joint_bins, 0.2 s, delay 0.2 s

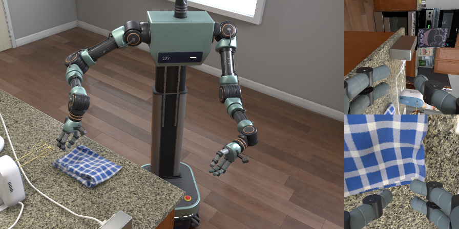R joints -7 62 101 39 -83 55, 431 -574 999, 14 -34 -93, 71 -62 34, 21, tips 0 -20 145, 12 18 147, -12 18 146. L joints 36 -1 55 72 -58 98, 726 38 1076, 53 -81 -24, 10 -22 97, 28, tips 0 23 145, 12 -22 146, -12 -22 146. Torso joints 848. Camera 1742 -362 2061, -81 17 -56, 17 98 6

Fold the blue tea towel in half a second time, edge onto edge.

113 148 127 162 144 132 42 128 128 128 128 128 128 128 128 128 128 128 128 128 128 128 57 128 128 128 128 128 128 128 128 128 128
